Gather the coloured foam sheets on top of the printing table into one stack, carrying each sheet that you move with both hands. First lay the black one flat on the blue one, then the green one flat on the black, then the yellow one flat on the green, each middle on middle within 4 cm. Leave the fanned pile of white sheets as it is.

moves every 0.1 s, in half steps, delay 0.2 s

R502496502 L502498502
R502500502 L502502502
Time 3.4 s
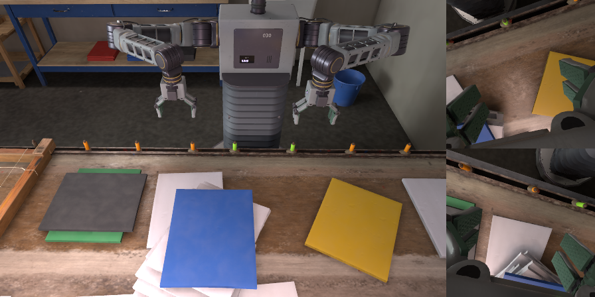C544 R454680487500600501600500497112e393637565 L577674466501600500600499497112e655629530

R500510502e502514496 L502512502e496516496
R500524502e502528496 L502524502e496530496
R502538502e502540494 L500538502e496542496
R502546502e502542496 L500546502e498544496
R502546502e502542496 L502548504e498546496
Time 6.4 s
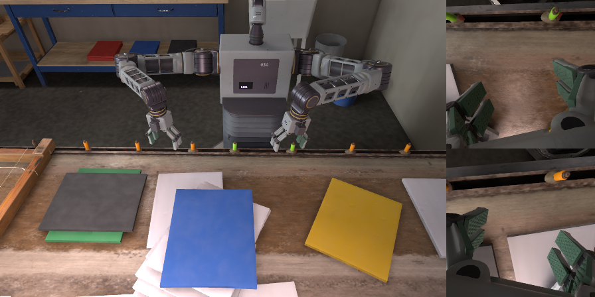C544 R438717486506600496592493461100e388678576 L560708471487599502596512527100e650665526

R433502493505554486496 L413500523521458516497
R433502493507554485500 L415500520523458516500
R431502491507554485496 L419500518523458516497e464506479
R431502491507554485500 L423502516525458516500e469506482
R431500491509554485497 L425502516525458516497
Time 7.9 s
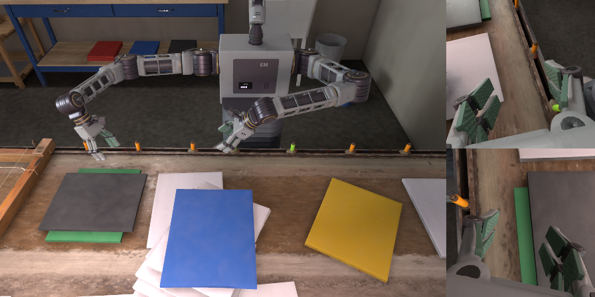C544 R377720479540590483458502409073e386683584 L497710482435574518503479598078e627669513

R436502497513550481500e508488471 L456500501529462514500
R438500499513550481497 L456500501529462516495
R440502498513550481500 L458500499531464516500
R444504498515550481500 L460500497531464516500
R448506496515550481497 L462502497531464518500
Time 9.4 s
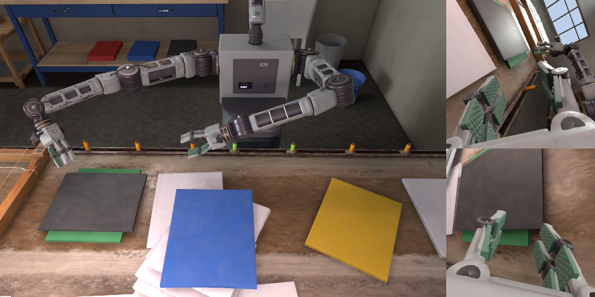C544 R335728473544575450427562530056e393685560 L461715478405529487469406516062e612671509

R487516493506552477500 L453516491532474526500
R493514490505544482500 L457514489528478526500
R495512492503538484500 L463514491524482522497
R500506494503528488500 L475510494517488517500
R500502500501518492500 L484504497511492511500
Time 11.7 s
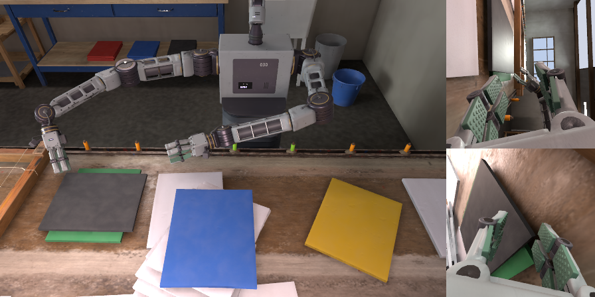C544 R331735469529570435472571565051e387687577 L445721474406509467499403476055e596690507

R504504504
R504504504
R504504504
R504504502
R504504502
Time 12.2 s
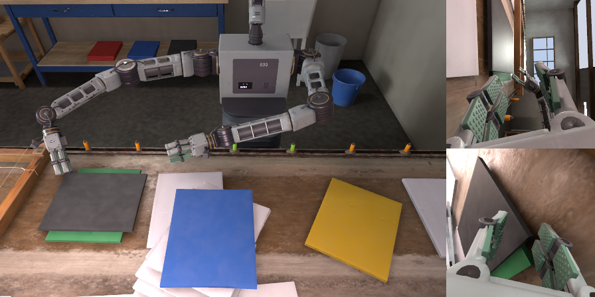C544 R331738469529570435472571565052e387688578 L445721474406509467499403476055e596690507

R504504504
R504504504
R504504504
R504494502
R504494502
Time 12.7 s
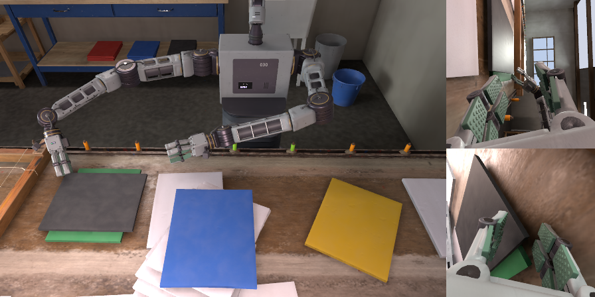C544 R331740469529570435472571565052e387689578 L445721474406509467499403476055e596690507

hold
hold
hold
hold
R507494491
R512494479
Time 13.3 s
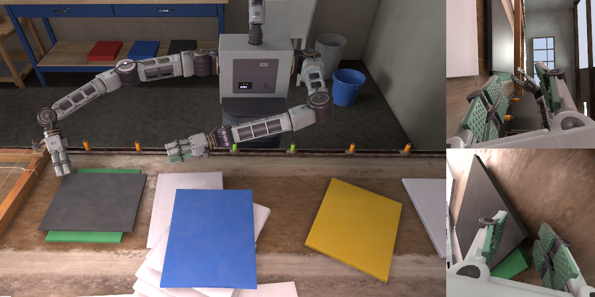C544 R332740469529570435472571565052e387689578 L445721474406509467499403476055e596690507

R516494473
R514494477
R513490485
R509484491
R506474498496500500500
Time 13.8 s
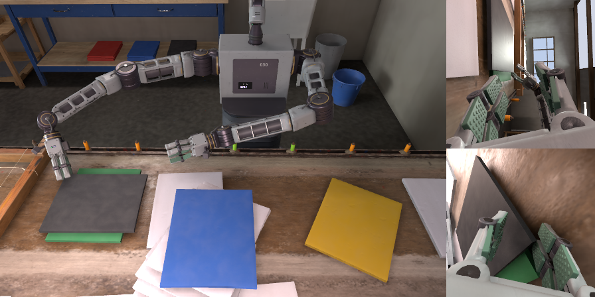C544 R334740464529571435472571565052e388689573 L445721474406509467499403476055e596690507

R506466498492500499500
R506462498492500497500
R508458497492500495500
R508452495492500495500
R508448495490500497500
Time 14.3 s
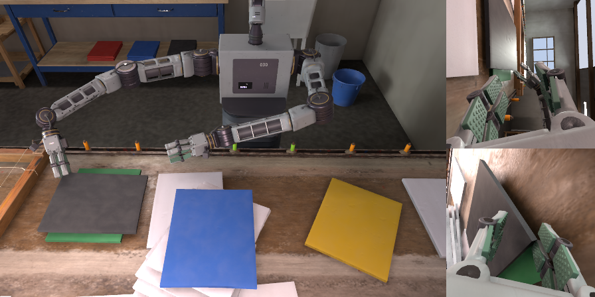C544 R334734462530568432473574562052e388688574 L445721474406509467499403476055e596690507

R508452493490500497500
R508460495492500497500
R506466496492500497500
R506472496492500497500
R504480500
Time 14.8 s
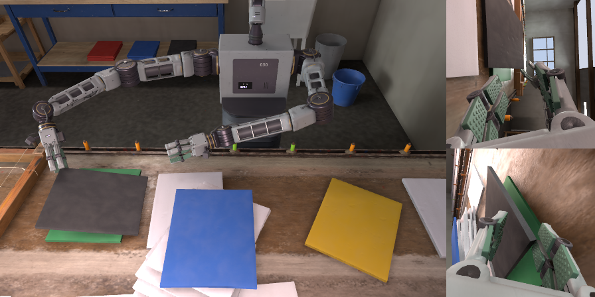C544 R336722460532560427476580555052e387686575 L445721474406509467499403476055e596690507

hold
hold
hold
hold
R504496504492500497500
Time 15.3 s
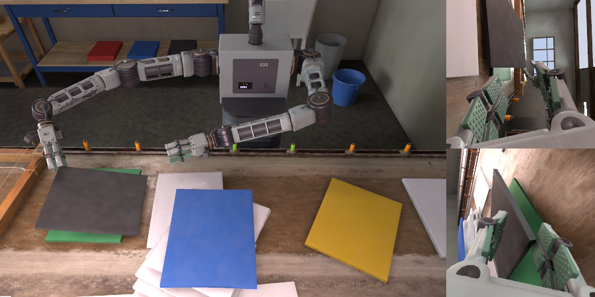C544 R336720459533558425477582553052e387686575 L445721474406509467499403476055e596690507

R502494506483500493500
R501496508473500488500
R503494508467500484495
R503496508467500484500
R501498508471500488483
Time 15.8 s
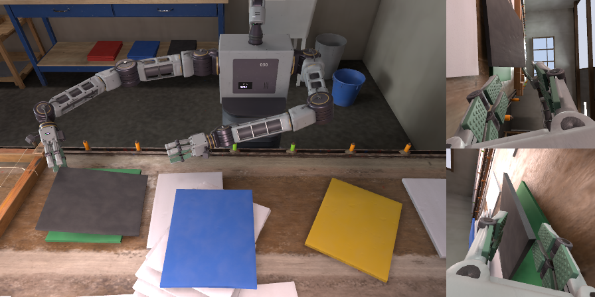C544 R336720460536547419481588543052e387688578 L445721474406509467499403476055e596690507

R501502508481500493500
R501506508492500497480
R502508506
R502512506500500500483
R502508506500500500500
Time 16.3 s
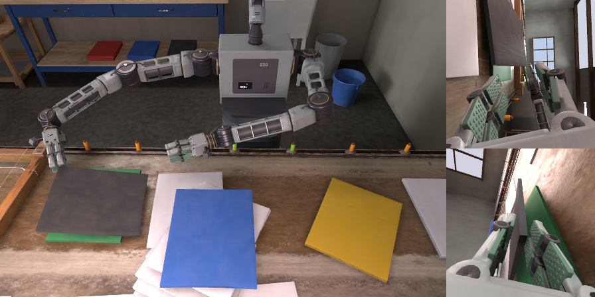C544 R335722461539526411490597523020e386692581 L445721474406509467499403476055e596690507

R502504506
hold
hold
R502496502500500500490
hold
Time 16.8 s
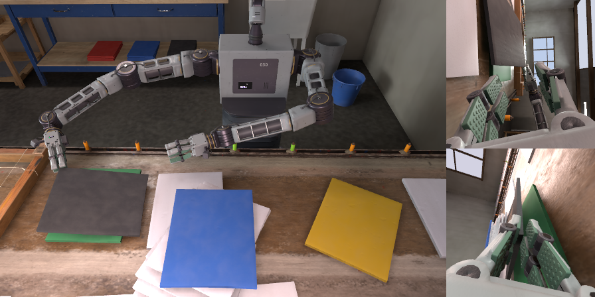C544 R335724462539525411490597523012e386692581 L445721474406509467499403476055e596690507

R504496504
R505494512502502494500
R503496520503504488500
R502496528505506482500
R505498534504508478500
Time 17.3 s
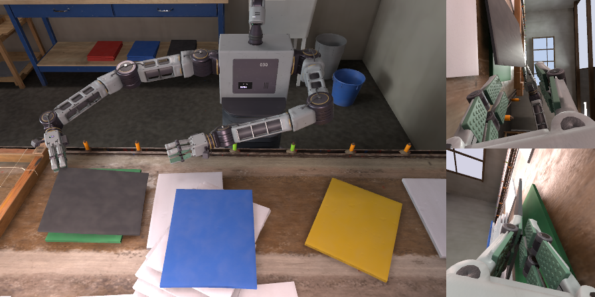C544 R335724462539525411492597524009e386692582 L445721474406509467499403476055e596690507

R504498530504508480500
R504496522503504486500
R503496512502502494500
hold
hold
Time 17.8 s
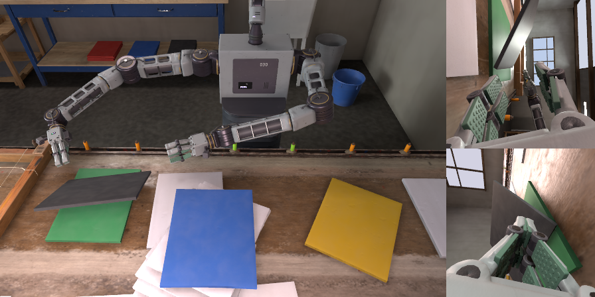C544 R335725469537522410510596528000e385691590 L445721474406509467499403476055e596690507

hold
hold
R504496502496500504508 L493500492498502494493
R506496502492498507517 L480506479497502486476
R508498501491496511500 L465514464494504476500
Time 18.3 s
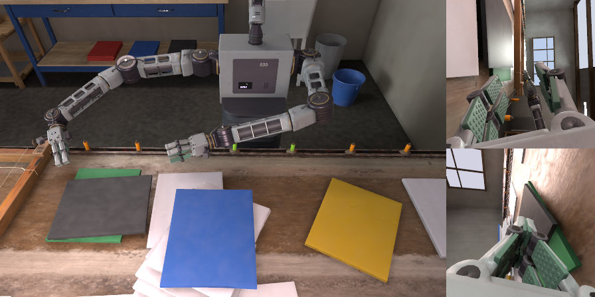C544 R335725469537522410510596527000e384691591 L445721474406509467499403476055e596690507

R510498499487494515517 L455520455494506470468
R510498499485494519500 L454520449493508466500
R512498501483494519517 L456520451491508467478
R512498501485496517500 L461518455492508471500
R512498501485496517500 L463520463494508474500
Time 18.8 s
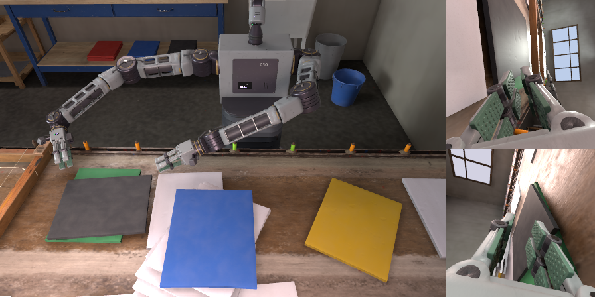C544 R336725469538518409498598518030e385691591 L435726464408527471477404481013e580679510

R510496501485496517512 L472522472497506482500
R510498499483496517500 L481524485497502490500
R512498499485496515510 L489524493
R510498501489496513500 L494516498
L500508502
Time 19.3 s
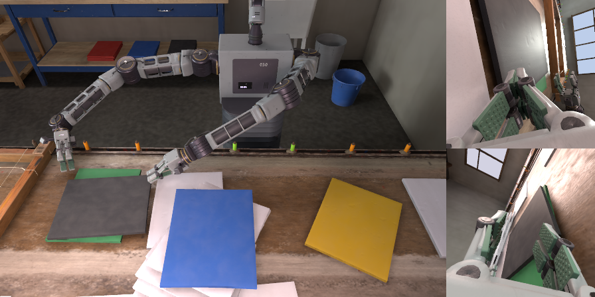C544 R339726469539511409482598504054e385692591 L426733455413543475458410488000e562680517

R504494502498500502500
L502498504
hold
hold
R502496504
hold
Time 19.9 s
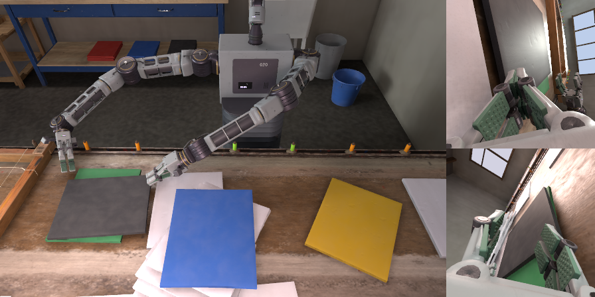C544 R340726468540508409476597498060e385692590 L425736454414544475458410488000e560683517

L502498502
L502502502
L502504504
L502506504
L504504504
L504504504
L504502502
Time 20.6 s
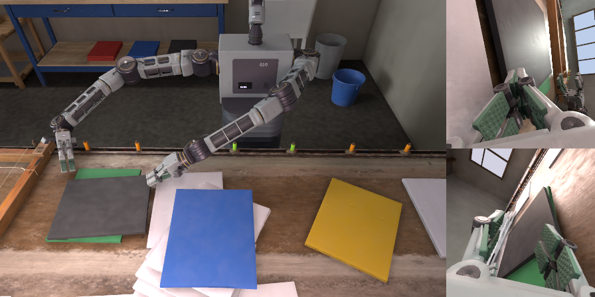C544 R340726468540508409476597499060e385692591 L425737454414544475458410488000e559684517

L504504502
L504504502
L504506504
L504506504
L504508504
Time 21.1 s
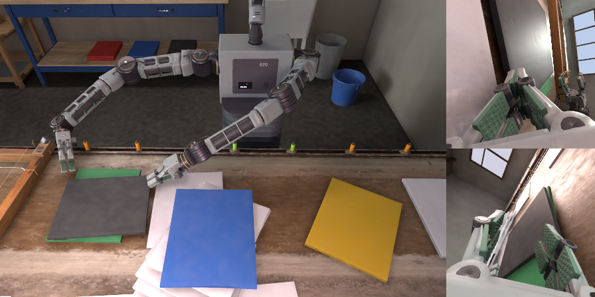C544 R340726468540508409476597498060e385692591 L425739454414543475458410488000e560686517

L502506502
L502506502
L502496502
hold
hold
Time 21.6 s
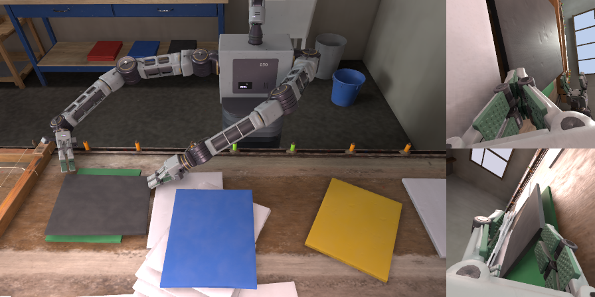C544 R340726468540508409476597498060e385692590 L426741454414543475458410488000e560687517

hold
hold
hold
hold
hold
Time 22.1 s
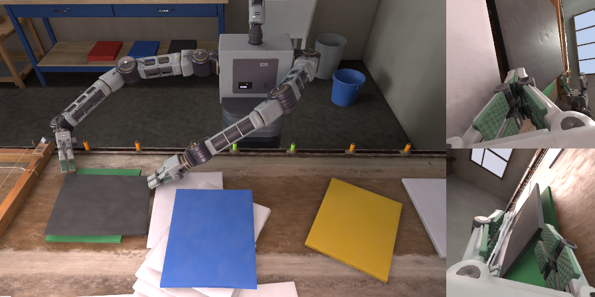C544 R340726468540509409476597499060e385692590 L426741454414544475458410488000e560687517

L500500502
hold
hold
hold
hold
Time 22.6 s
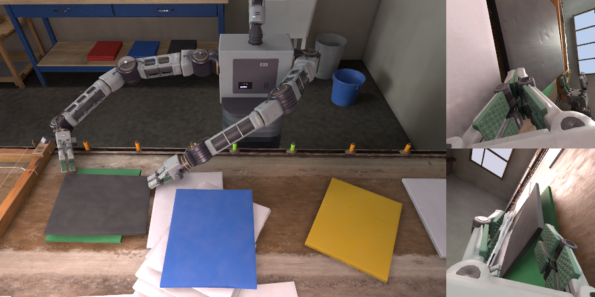C544 R340726468540508409476597498060e385692590 L426741454414544475458410488000e560687517

hold
hold
hold
hold
hold
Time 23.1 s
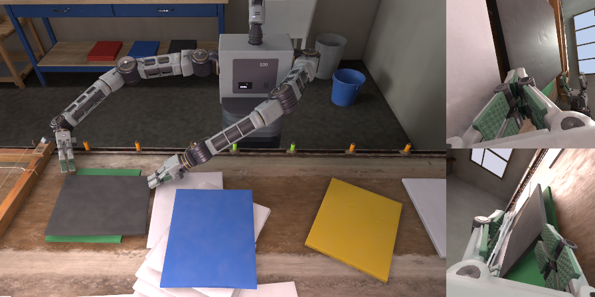C544 R340726468540508409476597498060e385692590 L426741454414544475458410488000e560687517

hold
hold
hold
hold
hold
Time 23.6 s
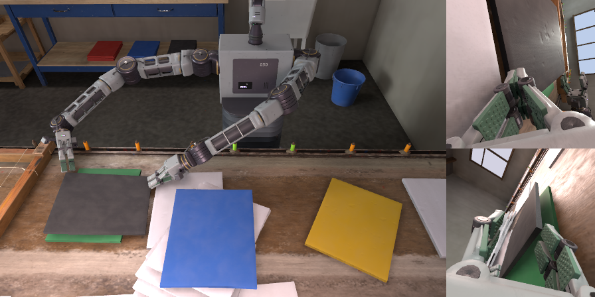C544 R340726468540508409476597498060e385692590 L426741454414544475458410488000e560687517

hold
hold
hold
hold
hold
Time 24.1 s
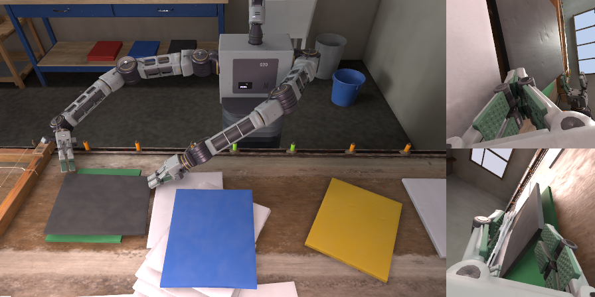C544 R340726468540508409476597498060e385692590 L426741454414544475458410488000e560687517

R504500502506500498497
R504506500514500493500
R504514498521502486492
R506520498527504484489
R502486504490498507500 L498500500500500500510
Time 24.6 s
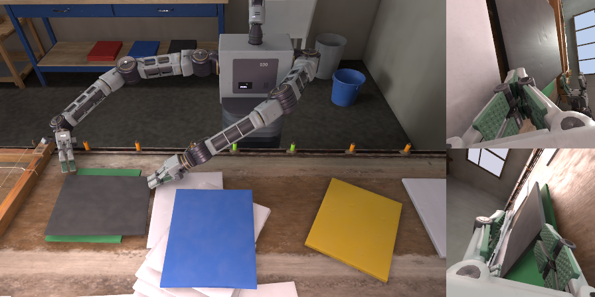C544 R340727468540512409479598503057e385692590 L426741454414544475458410488000e560687517

L502500502500500498505
hold
hold
hold
hold
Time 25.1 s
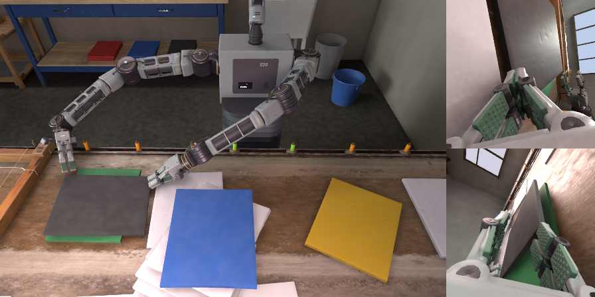C544 R340727468541512409479598503046e385692590 L426740454414544475458410488000e560686517

hold
L500498502
hold
hold
hold
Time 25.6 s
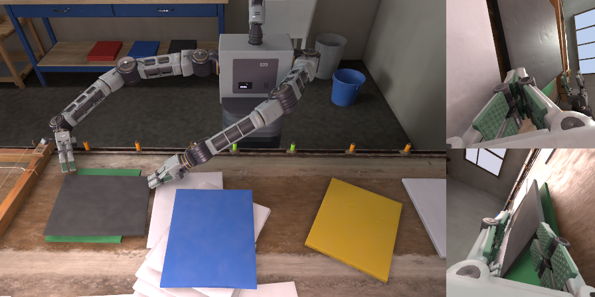C544 R340727468541512410479598503046e385692590 L426741454414544475458410488000e560686517

hold
hold
hold
hold
R502502500506500498500
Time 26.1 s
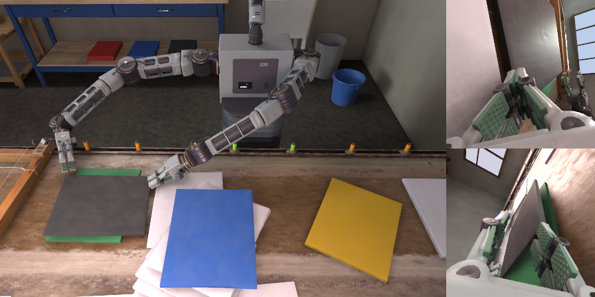C544 R340727468541512410479598503046e385692590 L426741454414544475458410488000e560686517

R502508498514500493500
R502516494521500490500
R501522492527500488497
R503522488525500488500
R507518483519500491494
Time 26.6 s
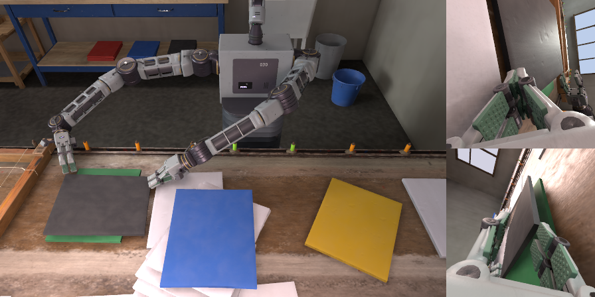C544 R340730467542518411483598512046e385693588 L426741454414544475458410488000e560686517

R514512477512500495500
R518504473506500498496
R518500471
R518500473500500500495
R516500477
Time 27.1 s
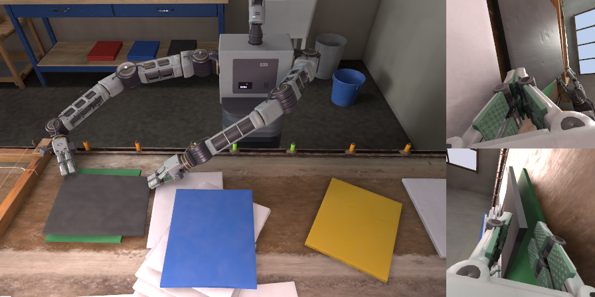C544 R341735462544529415490596527036e386694581 L426741454414544475458410488000e560686517

R513500483498500500491
R509498489
hold
R506496500
hold
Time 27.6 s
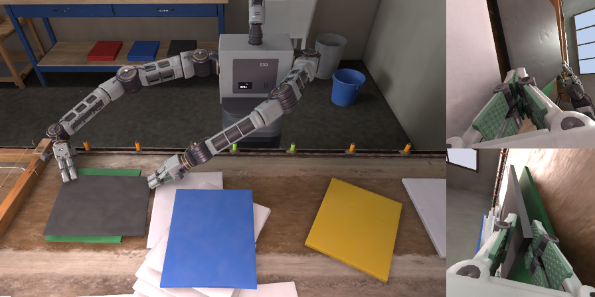C544 R344736456544528415490596527023e387696576 L426741454414544475458410488000e560686517

hold
R504494502502500500490
hold
hold
R504496504502502498500
